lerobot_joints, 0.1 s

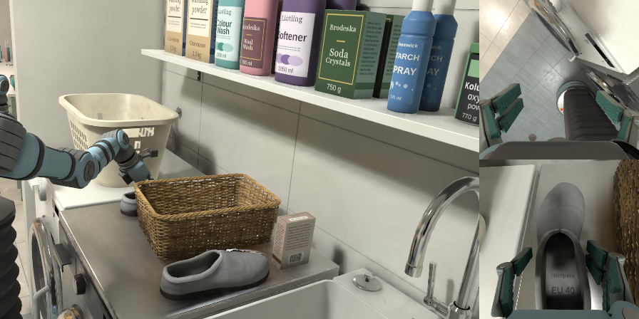R joints 59 -5 38 -25 -69 -130, 653 -247 43, 47 -33 -82, -66 -74 -8, 92. L joints 68 0 46 0 -114 0, 552 212 118, 0 0 -100, 0 -100 0, 120. Torso joints 342. Camera -548 -740 580, 94 18 -30, 21 -97 8
{"right_j1.pos": 58.7, "right_j2.pos": -4.8, "right_j3.pos": 38.0, "right_j4.pos": -25.3, "right_j5.pos": -69.4, "right_j6.pos": -130.1, "right_grip.pos": 76, "left_j1.pos": 68.2, "left_j2.pos": 0.0, "left_j3.pos": 45.9, "left_j4.pos": 0.0, "left_j5.pos": -114.1, "left_j6.pos": 0.0, "left_grip.pos": 100, "t1.pos": 341.7}

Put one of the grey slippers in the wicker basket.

{"right_j1.pos": 58.8, "right_j2.pos": -4.8, "right_j3.pos": 36.3, "right_j4.pos": -25.5, "right_j5.pos": -67.8, "right_j6.pos": -129.4, "right_grip.pos": 76, "left_j1.pos": 68.2, "left_j2.pos": 0.0, "left_j3.pos": 45.8, "left_j4.pos": 0.0, "left_j5.pos": -114.0, "left_j6.pos": 0.1, "left_grip.pos": 100, "t1.pos": 341.7}
